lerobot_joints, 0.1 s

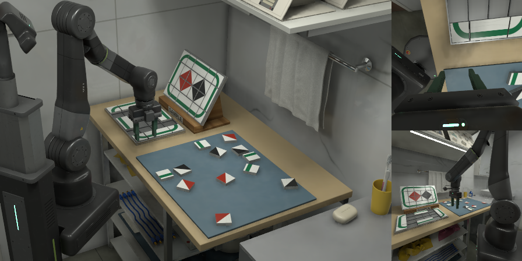R joints 11 17 113 0 50 -65, 363 -126 80, 0 0 -100, 80 -59 0, 58. Torso joints 347. Base. Camera -1330 -1089 1215, 79 36 -50, 42 -91 2
{"j1.pos": 11.3, "j2.pos": 17.0, "j3.pos": 113.1, "j4.pos": 0.3, "j5.pos": 49.8, "j6.pos": -65.0, "grip.pos": 52, "t1.pos": 347.4, "forward.pos": 0.0, "left.pos": 0.0, "turn_left.pos": 0.0}

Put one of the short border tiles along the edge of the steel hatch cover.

{"j1.pos": 19.5, "j2.pos": 15.8, "j3.pos": 114.9, "j4.pos": -0.3, "j5.pos": 49.3, "j6.pos": -72.9, "grip.pos": 52, "t1.pos": 347.4, "forward.pos": 0.0, "left.pos": 0.0, "turn_left.pos": 0.0}
